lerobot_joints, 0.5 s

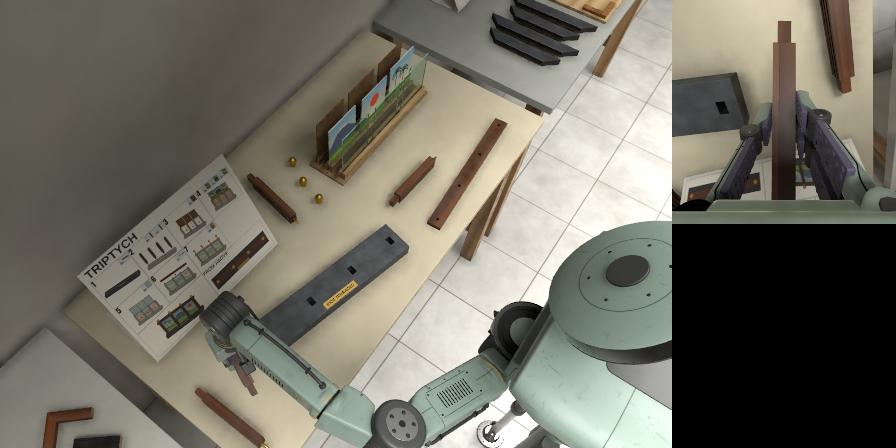R joints -78 111 87 78 -109 -92 18, 708 345 119, 9 1 -100, 34 94 4, 21. Torso joints 607. Base. Camera 271 558 1360, 32 -42 -85, -80 -60 0
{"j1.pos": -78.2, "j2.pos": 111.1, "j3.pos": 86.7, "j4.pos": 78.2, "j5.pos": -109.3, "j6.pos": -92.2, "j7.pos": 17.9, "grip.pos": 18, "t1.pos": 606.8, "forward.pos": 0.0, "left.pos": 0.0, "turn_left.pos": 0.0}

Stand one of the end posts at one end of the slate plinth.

{"j1.pos": -89.5, "j2.pos": 103.5, "j3.pos": 73.7, "j4.pos": 93.3, "j5.pos": -107.3, "j6.pos": -79.1, "j7.pos": 9.7, "grip.pos": 9, "t1.pos": 607.1, "forward.pos": 0.0, "left.pos": 0.1, "turn_left.pos": 0.0}
